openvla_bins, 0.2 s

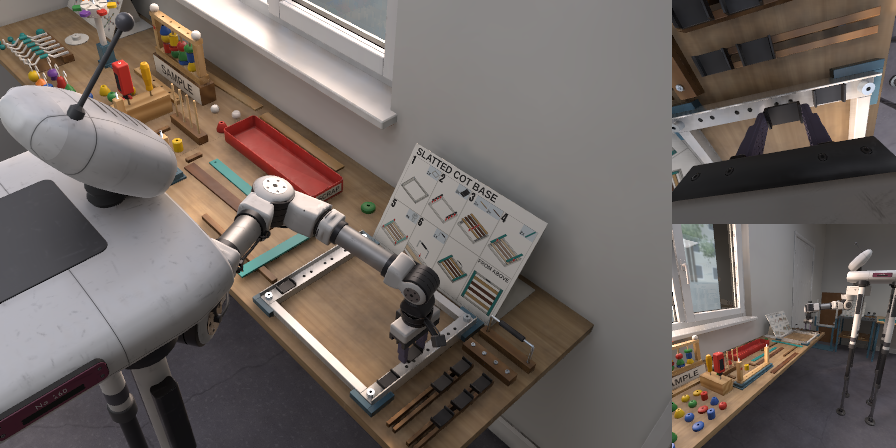R 172 288 1509, 0 73 68, -75 45 -48, 46. Base. Camera 1310, 0 -73 -68

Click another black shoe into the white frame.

128 138 139 128 128 128 84 128 128 128
